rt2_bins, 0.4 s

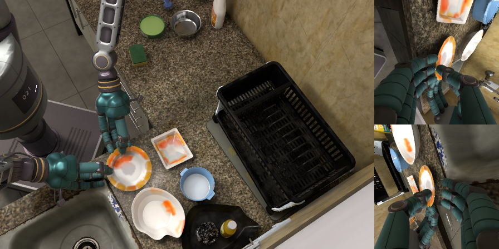R 537 -230 59, 65 32 -69, -66 -20 -72, 30, tips 0 -30 232, 37 28 235, 0 28 235, -37 27 234. L 575 -109 60, 29 -65 -70, 58 -46 67, 0, tips 0 14 231, 37 -8 232, 0 -12 234, -37 -11 234. Camera 875 -544 1459, -5 39 -92, 97 23 5

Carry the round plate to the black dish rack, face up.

0 131 129 127 128 127 130 217 128 128 128 128 128 128 128 128 128 128 128 128 128 128 128 128 128 128 255 128 128 128 128 129 127 128 128 128 128 128 128
